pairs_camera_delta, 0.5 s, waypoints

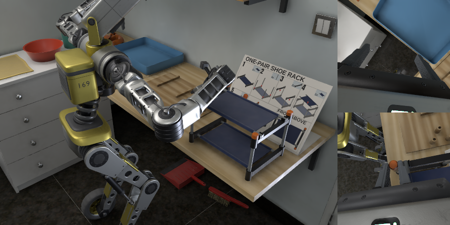R 101 -50 1253, -41 35 84, 76 -38 53, 21. L -321 -518 1889, 5 64 77, 90 30 -31, 110. Base. Camera 859, -1 -84 -55

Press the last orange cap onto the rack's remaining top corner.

R: position x=+1 y=+0 z=+0 rotation rx=-1.5 ry=+0.7 rz=-0.2 grip=+13 | L: position x=+2 y=-1 z=-1 rotation rx=+0.0 ry=-0.1 rz=+0.1 | base forward=+0 left=+0 turn_left=+0.0
